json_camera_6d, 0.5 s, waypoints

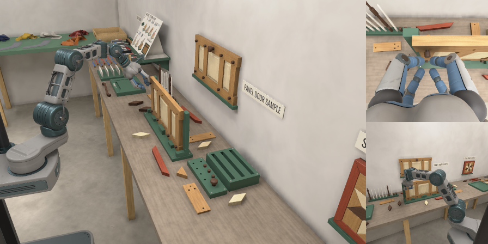R -224 -216 1743, 53 62 59, -28 78 -57, 24, tips 0 -22 158, 22 0 157, 0 22 157, -22 0 157. Base. Camera 888, 2 -87 -49
{"arm": {"position": [-0.224, -0.216, 1.743], "rotation": [0.803, -0.136, -0.581, -0.278, 0.776, -0.566], "gripper": 0.024, "thumb": [0.000, -0.022, 0.158], "index": [0.022, 0.000, 0.157], "middle": [0.000, 0.022, 0.157], "ring": [-0.022, 0.000, 0.157]}, "base": [0.000, 0.000, 0.000]}

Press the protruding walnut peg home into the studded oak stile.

{"arm": {"position": [-0.216, -0.221, 1.743], "rotation": [0.810, -0.134, -0.571, -0.274, 0.774, -0.571], "gripper": 0.006, "thumb": [0.000, -0.010, 0.158], "index": [0.013, 0.000, 0.158], "middle": [0.000, 0.014, 0.157], "ring": [-0.013, 0.000, 0.157]}, "base": [0.000, 0.000, 0.000]}
